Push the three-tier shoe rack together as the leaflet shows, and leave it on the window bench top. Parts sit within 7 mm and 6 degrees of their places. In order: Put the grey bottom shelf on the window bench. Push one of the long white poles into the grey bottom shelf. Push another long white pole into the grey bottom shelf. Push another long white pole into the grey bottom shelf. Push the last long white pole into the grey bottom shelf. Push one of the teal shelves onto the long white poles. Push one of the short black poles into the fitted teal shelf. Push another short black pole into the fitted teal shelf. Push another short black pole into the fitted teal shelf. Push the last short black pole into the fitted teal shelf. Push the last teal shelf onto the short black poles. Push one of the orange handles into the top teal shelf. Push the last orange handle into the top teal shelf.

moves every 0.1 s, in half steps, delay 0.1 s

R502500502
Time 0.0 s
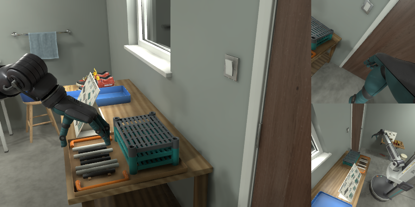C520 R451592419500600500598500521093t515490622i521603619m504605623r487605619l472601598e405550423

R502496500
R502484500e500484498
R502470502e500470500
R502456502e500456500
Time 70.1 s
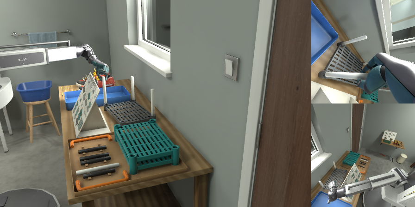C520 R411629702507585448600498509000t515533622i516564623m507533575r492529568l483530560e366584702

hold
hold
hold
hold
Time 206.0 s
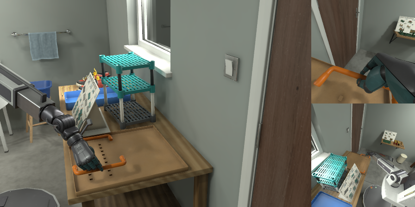C520 R440664495546587517535500406000t515533623i516560622m507533570r492529564l483531557e385614524

R504476530
R509456556502500500500
R511440576504500502500
R511428590t503515494i501489497
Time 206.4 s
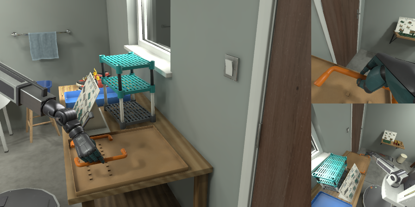C520 R441657503546587518534501406000t515533623i516560622m507533570r492529564l483531557e385610529

R511424596504498502500t504517493i502488496
R511424598504498502500
R513424598504498504500
R513426596504498504500t501515494i502486496
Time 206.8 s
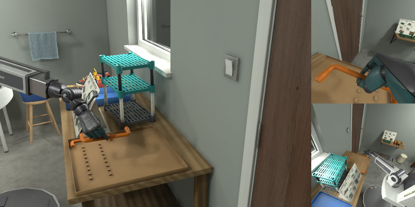C520 R443641524544587520535504406000t517535622i516561622m507533570r492529564l483531557e385595546

R513424596504498502500
R511424596504498502500
R511424598504498502500
R513424598504498502500
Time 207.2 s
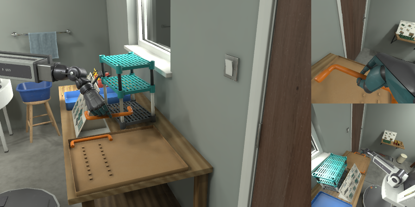C520 R445624545543588522535507407000t517535622i516561622m507533570r492529564l483531557e387581562

R513426596506498502500
R513424596506498502500
R513424596504498502500
R513424598504498502500
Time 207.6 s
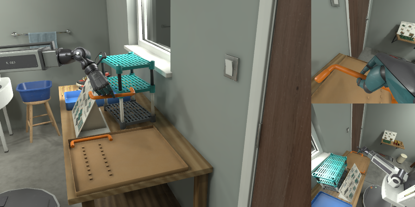C520 R447607566541588525535510407000t517535622i516561622m507533570r492529564l483531557e389567578

R513426598502498502500
R507430600492498498500
R501432606482496492500
R495440610472496486500
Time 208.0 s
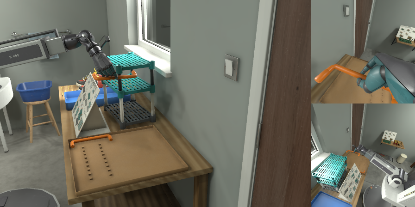C520 R449591587542588522536506407000t517535622i516561622m507533570r492529564l483531557e391553596

R489446612462496482500
R485448614456496481500
R485450616456496479500
R487458616456494479500
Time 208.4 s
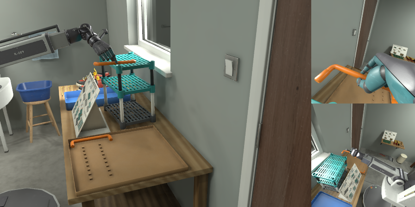C520 R446580608551586501537478410000t517535622i516561622m507533570r492529564l483531557e385550623

R488466620456494479500
R486478620458496481500
R486490622460498481500
R488496624462496480500
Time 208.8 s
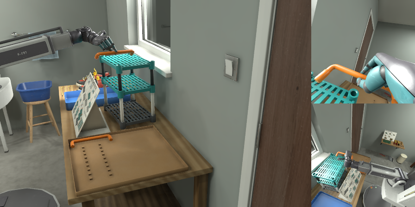C520 R443572633564573476534445424000t517535622i516561622m507533570r492529564l483531557e379556650

R488500622462496482500
R486500624462496482500
R486500622462496482500
R486500624462496480500
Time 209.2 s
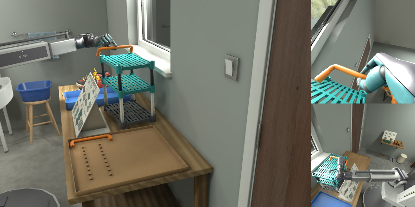C520 R440570659574554459526422444000t517535622i516561622m507533570r492529564l483531557e375567675

R488500622462498480500
R488500622462498482500
R488500618462496482500
R489502616462496482500
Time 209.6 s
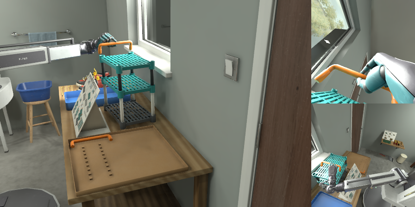C520 R435568690581526448513405472000t517535622i516561622m507533570r492529564l483531557e374579698

R489506610464498482500
R493516590470498486500
R497524562478498490500
R500528530488498494500
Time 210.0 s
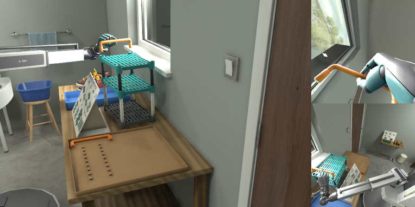C520 R432569712584503445501400496000t517535622i516561622m507533570r492529564l483531557e374591715

R502524510t501512496i502487497
R504514498t500507498i501491498
Rt500506498i501493498m500500501r500501499l500500501
Ri501494499m500500502r500501500l500500502
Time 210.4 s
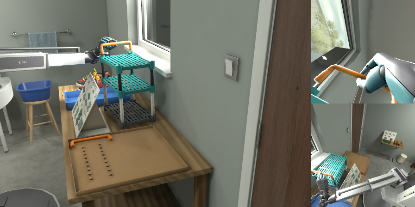C520 R432573714584500446500400500000t516534622i516561622m507533570r492529564l483531557e374597718

Rm500500503l501500503
R502500498r500500501
hold
hold
hold
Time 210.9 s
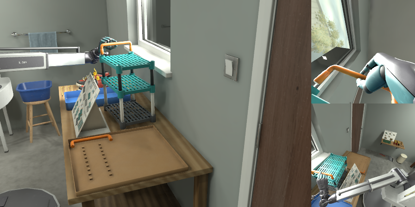C520 R432573714584500446500400499000t516533622i516560622m507533573r492529566l483531559e374597718

hold
hold
R502498496
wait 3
R502504496496502500500
R502506496492502500500
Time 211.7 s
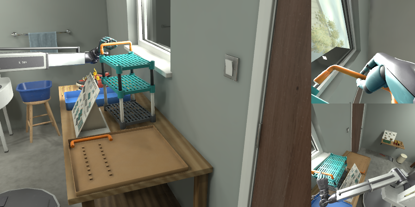C520 R432573714584500446500400500000t516533622i516560622m507533573r492529566l483531559e374597718

R502508496
R502512496498500500500
R502516498
R502518498
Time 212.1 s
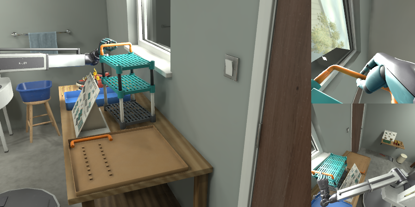C520 R432575714584498445500400503000t516533622i516560622m507533573r492529566l483531559e374599717

R502520498
R502518498
R502512498
R502508498t501509497i500495499m500500501
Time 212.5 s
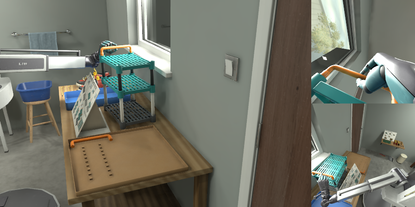C520 R432579714584498445499400503000t516533622i516560622m507533573r492529566l483531559e375603717

hold
hold
hold
R502502498t500504499i500497500l500500501
R502504498t500499500i500499500r500500501l501500500
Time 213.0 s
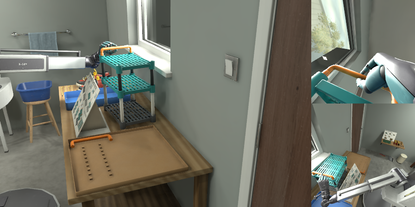C520 R432580714584498445500400503000t516533622i516561622m507533574r492529566l483531559e375604717

Ri500501500r501500500l501500500
Rt500499500r500500499l501500500
R502500498t500499500i500501500r500500499
R502498498t500499500i500501500
Rt500495500i499505501r499500501l500500501
Rt499493500i499508501m500501506r499500504l500500502
